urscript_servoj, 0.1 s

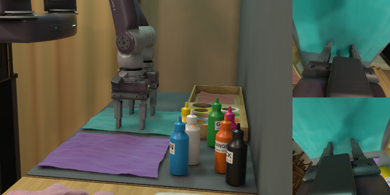R joints 18 59 16 90 1 15 -109, 442 -315 13, 0 0 -100, 100 0 0, 55. L joints -42 75 10 55 0 40 -48, 444 -157 13, 0 0 -100, -100 0 0, 55. Torso joints 816. Base. Camera 685 -1446 337, -17 96 -21, 98 18 1
servoj([0.3214, 1.0254, 0.2827, 1.5705, 0.0136, 0.2658, -1.9076]) # right
rq_move(105) # right
servoj([-0.7338, 1.3078, 0.1677, 0.9635, -0.0005, 0.7033, -0.8335]) # left
rq_move(105) # left
set_torso([0.816])
set_base([0.000, 0.000, 0.0000])

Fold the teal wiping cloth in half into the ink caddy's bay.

servoj([0.3219, 1.0333, 0.2830, 1.5646, 0.0152, 0.2654, -1.9096]) # right
rq_move(124) # right
servoj([-0.7334, 1.3146, 0.1656, 0.9572, -0.0006, 0.7061, -0.8339]) # left
rq_move(132) # left
set_base([0.000, 0.000, 0.0002])
